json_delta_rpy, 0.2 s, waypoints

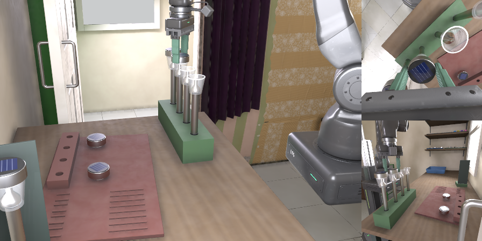R 462 -315 254, 0 0 -100, 51 86 0, 54. Camera 628 818 527, -14 -91 -39, -99 14 1

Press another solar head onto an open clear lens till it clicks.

{"arm": {"position": {"x": -0.9, "y": 0.8, "z": -10.2}, "rotation": {"roll": 0.1, "pitch": 0.1, "yaw": 0.0}, "grip": 0.38}}
